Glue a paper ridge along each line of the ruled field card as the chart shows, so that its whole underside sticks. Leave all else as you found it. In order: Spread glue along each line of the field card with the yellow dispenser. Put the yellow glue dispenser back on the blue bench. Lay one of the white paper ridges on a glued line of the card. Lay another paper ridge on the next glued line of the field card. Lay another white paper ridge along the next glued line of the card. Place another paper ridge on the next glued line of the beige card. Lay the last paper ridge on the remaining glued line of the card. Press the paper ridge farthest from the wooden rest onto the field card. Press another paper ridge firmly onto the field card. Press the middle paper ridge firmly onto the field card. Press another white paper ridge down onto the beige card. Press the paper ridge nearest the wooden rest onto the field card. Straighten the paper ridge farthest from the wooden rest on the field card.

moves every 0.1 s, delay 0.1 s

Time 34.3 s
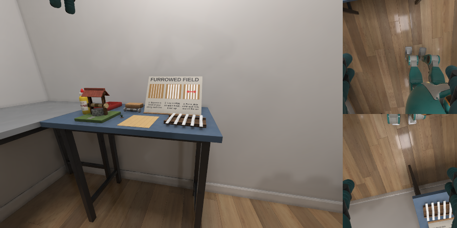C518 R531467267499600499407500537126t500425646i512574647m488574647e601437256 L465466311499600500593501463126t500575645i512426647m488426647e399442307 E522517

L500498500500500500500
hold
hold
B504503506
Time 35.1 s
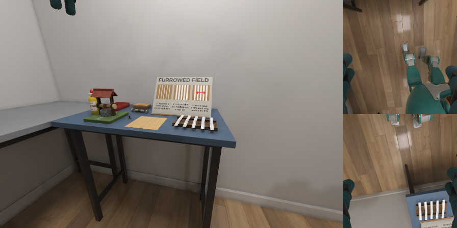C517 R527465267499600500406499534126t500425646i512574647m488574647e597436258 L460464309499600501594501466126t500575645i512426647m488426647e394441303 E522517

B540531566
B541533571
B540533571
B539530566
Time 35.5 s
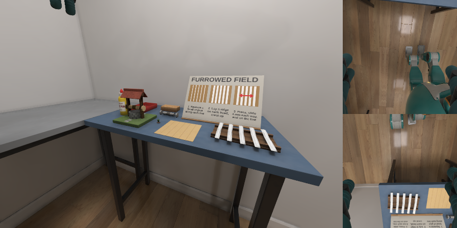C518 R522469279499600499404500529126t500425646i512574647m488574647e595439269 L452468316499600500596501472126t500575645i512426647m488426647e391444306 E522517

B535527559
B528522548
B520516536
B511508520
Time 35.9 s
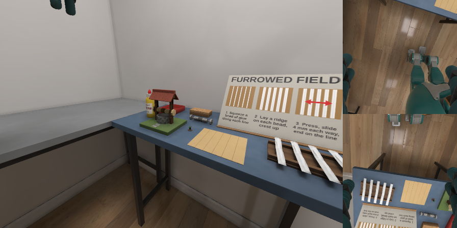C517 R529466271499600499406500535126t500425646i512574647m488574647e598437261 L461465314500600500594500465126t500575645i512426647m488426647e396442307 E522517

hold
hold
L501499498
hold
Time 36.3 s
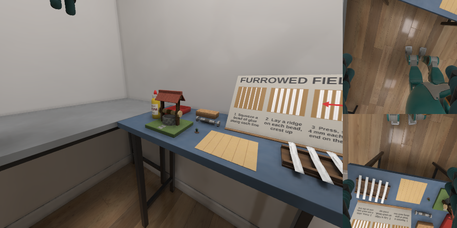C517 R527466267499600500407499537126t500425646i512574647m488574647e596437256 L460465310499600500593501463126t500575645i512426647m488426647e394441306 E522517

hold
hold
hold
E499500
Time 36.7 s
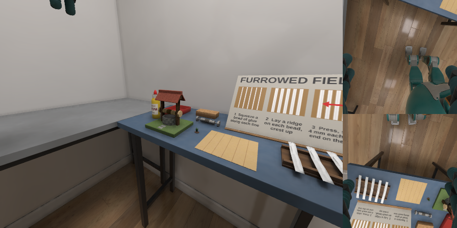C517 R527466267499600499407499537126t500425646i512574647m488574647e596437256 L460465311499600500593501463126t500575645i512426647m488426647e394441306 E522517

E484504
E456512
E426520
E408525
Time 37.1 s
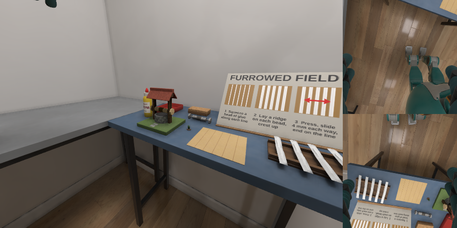C518 R524465269499600499405499531126t500425646i512574647m488574647e594436263 L455464309499600500595501469126t500575645i512426647m488426647e390441300 E514520

E412524
E436518
hold
hold
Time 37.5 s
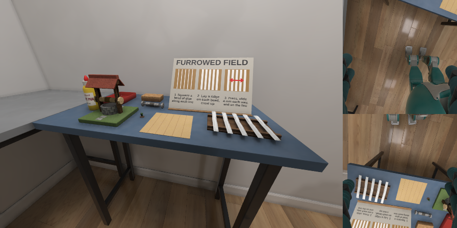C524 R512464276500600499400499497126t500425646i512574647m488574647e580435294 L434463290499600500600501503126t500575645i512426647m488426647e376439260 E496525

hold
hold
hold
hold
R500506505501499504500e511501498 L497505506504499498500t500498500i500502500m500502500e495499490
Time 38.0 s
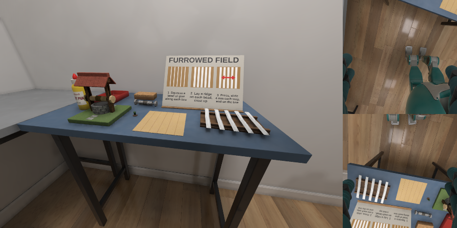C525 R510463277500600499400499492126t500425646i512574647m488574647e577434298 L431462287499600500600501509126t500575645i512426647m488426647e374439253 E495525

R500514512502498508500e524503494 L493512513509499495500t500490500i500510500m500510500e488500476
R502525521504494511500e537509491 L488522523515499492500t500488500i500512500m500512500e481505462
R506532530506489513500e542522491 L482530532521499491500t500489500i500511500m500511500e480509454
R514534537509483509500 L477534537524501493500t500492500i500511500m500511500
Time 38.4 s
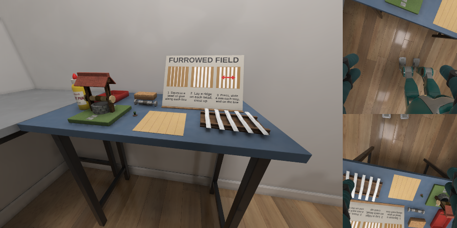C525 R510473286484599504403485482126t500425646i512574647m488574647e590439295 L426471296510597520599488509109t500564646i512438647m488438647e367441239 E495525

R522533539510477503500 L475536539525503496500t500494500i500511500m500511500
R530529538511473498500 L473535540525505498500t500494500i500511500m500511500
R537526536510471496500 L472536540525506499500t500494500i500510500m500510500
R542521532509469496500 L472537540525506499500t500493500i500504500m500504500
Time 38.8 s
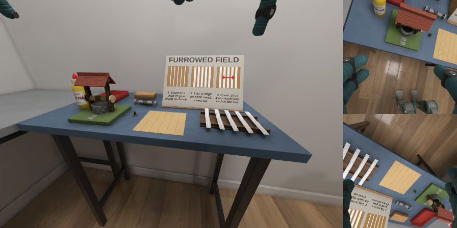C525 R522486303480597512417489445126t500425646i512574647m488574647e606452289 L415486314517584552598482496089t500556646i512450647m488450647e364441222 E495525

R545518528508467497500e538512469 L472538539526507499500t500493500i500504500m500504500
R544515524507467498500 L471540539528509499500t500497500i500500499m500500499
R540511518505470499500 L471539536528510499500t500497500i500506500m500506500
R527507511503479500500 L477534528523510499500t500500499i500502500m500502500
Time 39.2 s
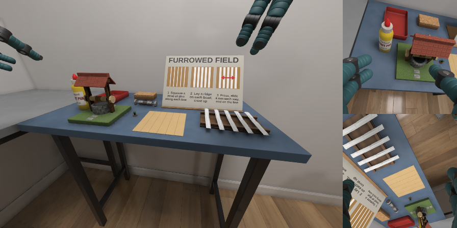C525 R542493314475596511454498411126t500425646i512574647m488574647e621456276 L403504333529555578596486475079t500550646i512455647m488455647e363444221 E495525

R514503506502488500500 L482527522518509500500t500496499i500501500m500501500
R508502503502493500500e501500497 L483523521515508501500t500491500i500506500m500506500e498517519
R506501503501495500500e504503496 L482523522514508501500t500499500i500499500m500499500e500518524
R504501502 L481524525514512500500t500499500e503523532
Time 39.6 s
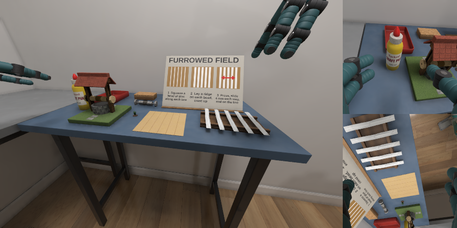C525 R546494315474596510463500407126t500425646i512574647m488574647e624457272 L398512341538539584592492462070t500545646i512458647m488458647e362452229 E495525

L480530526512515501500t500502500e505529539
L484524523508515502500e508524536
L488518516504512502500e509518531
L492507509502507501500e506511518
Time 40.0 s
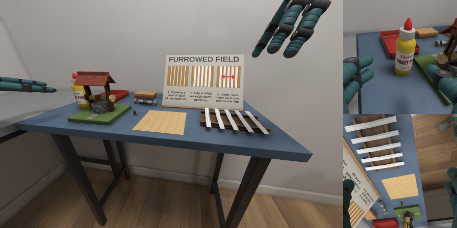C525 R546493316474596510463500407126t500425646i512574647m488574647e624456272 L391521350555529578582499442075t500547646i512455647m488455647e365461244 E495525

L498506503e502507506
Le500502501
hold
Lt500498500i500502500m500502500
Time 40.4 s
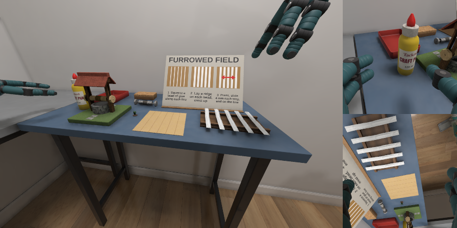C525 R546493316474596510463500407126t500425646i512574647m488574647e624457272 L390523351557529577580500440075t500547646i512455647m488455647e366463246 E495525

L503503501t500495500i500505500m500505500
L508505504
L516510509t500495500i500505500m500505500
L522515514t500495500i500505500m500505500
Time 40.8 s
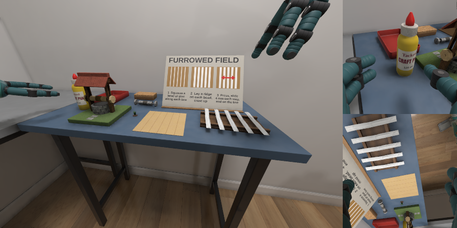C525 R546494315474596510463500407126t500425646i512574647m488574647e624457272 L395527353557529577580500441065t500541646i512460647m488460647e366465247 E495525

L523515516i500503500m500503500
L520512516t500499500i500501500m500501500
L516508516t500495500i500504500m500504500
L513505516t500499500i500501500m500501500
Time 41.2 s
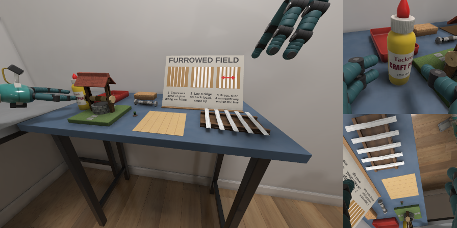C525 R546494315474596510463500407126t500425646i512574647m488574647e624457272 L403531359557529577580500440059t500538646i512462647m488462647e370471254 E495525

L511503514i500501500m500501500
L509503511
L505501507
L502500503
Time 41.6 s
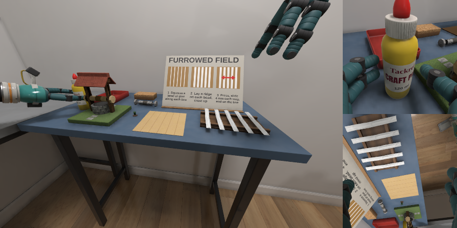C525 R546494315474596510463500407126t500425646i512574647m488574647e624457272 L407532364557530577580500440057t500538646i512463647m488463647e372473258 E495525

hold
L500500500
Lt500498500i500502500m500502500
Lt500495500i500505500m500505500
hold
Lt500495500i500505500m500505500
Lt500495500i500505500m500505500
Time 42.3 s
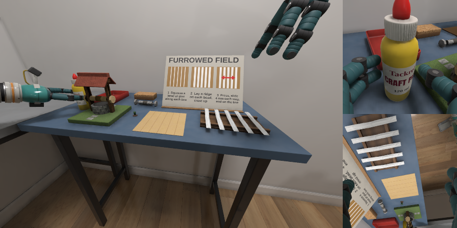C525 R546494315474596510463500407126t500425646i512574647m488574647e624457272 L407532365557530577580500441048t500533646i512468647m488468647e373473258 E495525

Lt500495500i500505500m500505500
Lt500495500i500505500m500505500
Lt500495500i500505500m500505500
Lt500497499i500503499m500503499
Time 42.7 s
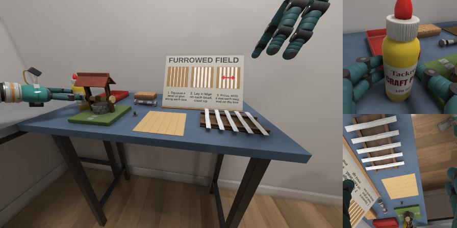C525 R546494315474596510463500407126t500425646i512574647m488574647e624457272 L407532365557530577580500441040t500529646i512471647m488472647e373473258 E495525

Lt500492497i500506498m500506498
Lt500487496i500510497m500510497
Lt500486496
Li500510498m500510498
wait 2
L500492500
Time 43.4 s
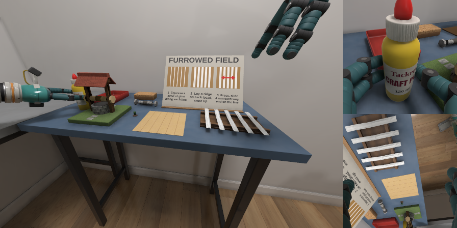C525 R546494315474596510463500407126t500425646i512574647m488574647e624457272 L407532365557530577580500441038t500528645i512472646m488472646e373473258 E495525

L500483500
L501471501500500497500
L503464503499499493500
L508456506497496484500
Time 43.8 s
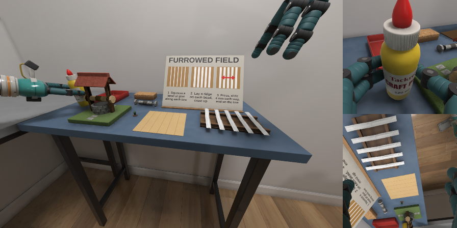C525 R546494315474596510463500407126t500425646i512574647m488574647e624457272 L407522365558527577581496441037t500527645i512474646m488472647e371467256 E495525

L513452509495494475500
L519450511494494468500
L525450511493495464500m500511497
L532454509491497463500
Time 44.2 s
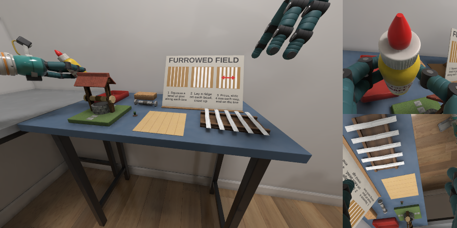C525 R546494316474596510463500407126t500425646i512574647m488574647e624457272 L414503369559512580577461450036t500527645i512474646m488472647e371463256 E495525

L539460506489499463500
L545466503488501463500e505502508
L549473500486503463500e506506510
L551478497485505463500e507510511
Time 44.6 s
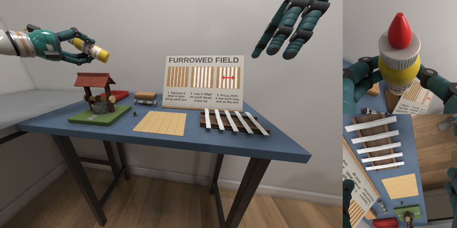C525 R546494315474596510463500407126t500425646i512574647m488574647e624457272 L431486371559494580544419462036t500527645i512474646m488472646e373464259 E495525

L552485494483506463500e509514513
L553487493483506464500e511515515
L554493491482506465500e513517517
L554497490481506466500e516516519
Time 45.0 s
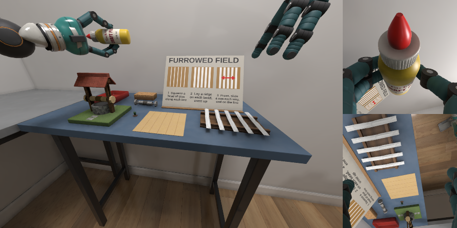C525 R546494315474596510463500407126t500425646i512574647m488574647e624458272 L454479368559483579491402485036t500526645i512474646m488472646e377471265 E495525

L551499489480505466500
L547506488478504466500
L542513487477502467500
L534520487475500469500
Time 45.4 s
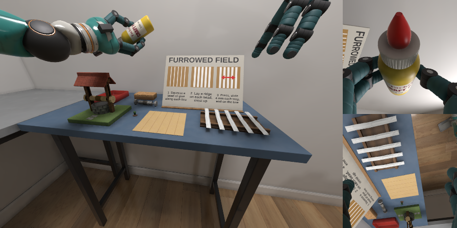C525 R546494315474596510463500407126t500425646i512574647m488574647e624457272 L475480363555479581444419517036t500526645i512474646m488472646e385478273 E495525

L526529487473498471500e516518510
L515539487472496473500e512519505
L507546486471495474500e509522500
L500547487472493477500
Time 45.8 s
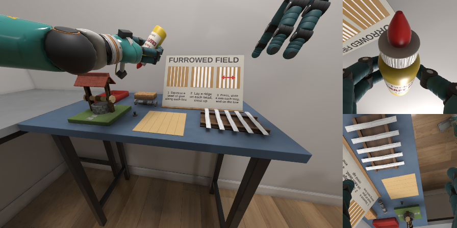C525 R546494315474596510463500407126t500425646i512574647m488574647e624457272 L484497357543496590414467540036t500527645i512474646m488472646e391487275 E495525

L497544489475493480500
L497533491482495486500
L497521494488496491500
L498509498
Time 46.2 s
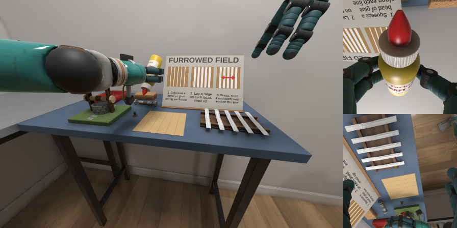C525 R546494316474596510463500407126t500425646i512574647m488574647e624457272 L483512353537514592407499537036t500527645i512474646m488472646e392494273 E495525

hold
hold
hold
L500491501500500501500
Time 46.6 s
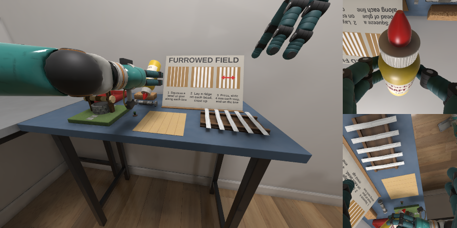C525 R546494315474596510463500407126t500425646i512574647m488574647e624457272 L483513353536515592407500537036t500527645i512474646m488472646e392495273 E495525

L500482502502500503500
L501473507510500512500
L502468512517500521500e505477513
L501463515521500527500
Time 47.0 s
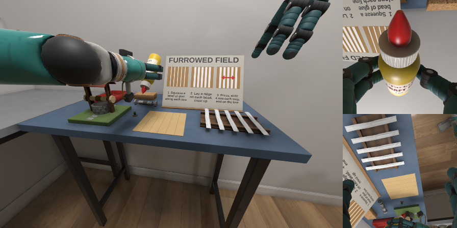C525 R546494315474596510463500407126t500425646i512574647m488574647e624457272 L483504355535510593408485536036t500527645i512474646m488472646e393488276 E495525

L498463516522500529500
L495466516523499530500
L490469516524499530500
L484474515523499530500
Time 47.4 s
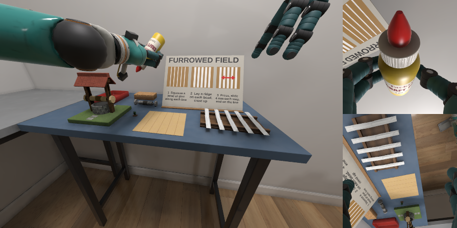C525 R546494315474596510463500407126t500425646i512574647m488574647e624457272 L482489362534492594425438522036t500526645i512474646m488472646e394478279 E495525

L479479515522499531500e490479496
L473484514521499532500e487479493
L468489513520499532500e484483489
L464494512519500532500e483486486
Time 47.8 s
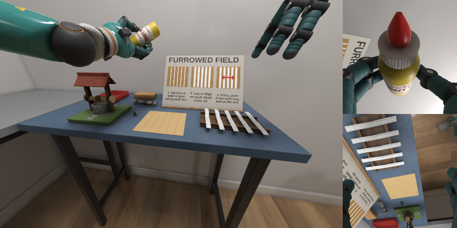C525 R546494316474596510463500407126t500425646i512574647m488574647e624457272 L472480368540478589462408494036t500526645i512474646m488472646e388470276 E495525

L460497512517500533500
L456502511516500535500
L454506509514501536500
L451511507512501536500e486484484
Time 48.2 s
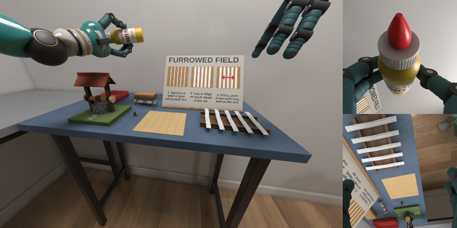C525 R546494315474596510463500407126t500425646i512574647m488574647e624457272 L455480373552479583511405469036t500526645i512474646m488472646e381465269 E495525

L449514505511501536500e489482486
L448519502510502536500e492482488
L449524500508503536500
L452529497505504537500
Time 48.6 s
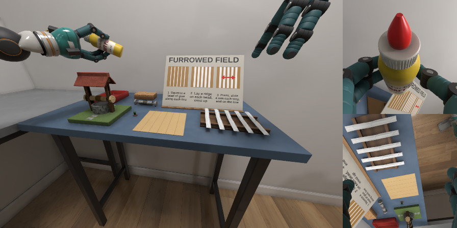C525 R546493316474596510463500407126t500425646i512574647m488574647e624457272 L430489375562499579559434453036t500526645i512474646m488472646e377457264 E495525

L455532494503506537500
L461535490502509537500
L468538488500511536500
L479540487498514535500
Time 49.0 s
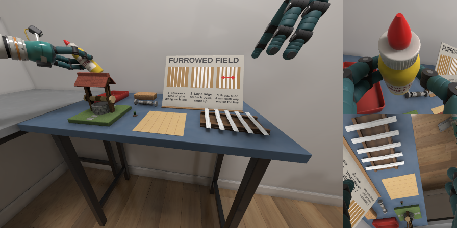C525 R546494315474596510463500407126t500425646i512574647m488574647e624457272 L414504372563526573577470444036t500526645i512474646m488472646e378452264 E495525

L487540486497516533500
L494538488497514526500
L498536491497510519500
L500532495498505510500
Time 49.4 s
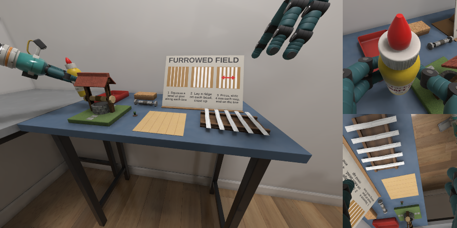C525 R546494315474596510463500407126t500425646i512574647m488574647e624457272 L408521366559555558570500429036t500527645i512474646m488472646e382451269 E495525

L500525499
L500517500
L500510500500500500500
hold
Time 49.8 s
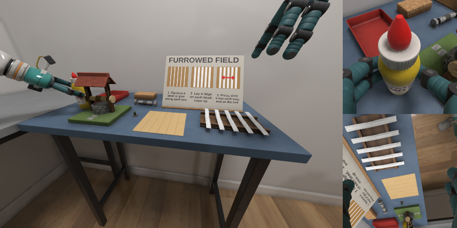C525 R546494315474596510463500407126t500425646i512574647m488574647e624457272 L408531365558559556568503427036t500527645i512474646m488472646e383456271 E495525

hold
hold
L500502499t500491498i500506499m500509498
Lt500497499i500502499m500503499
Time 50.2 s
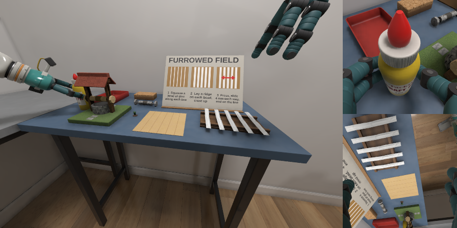C525 R546494316474596510463500407126t500425646i512574647m488574647e624457272 L408532365558559556568503427037t500527645i512474646m488472646e383456271 E495525

Lt500501500i500499500m500499500
L500501500t500502500i500498500m500498500
Lt500503500i500497500m500497500
Lt500504500i500496500m500496500
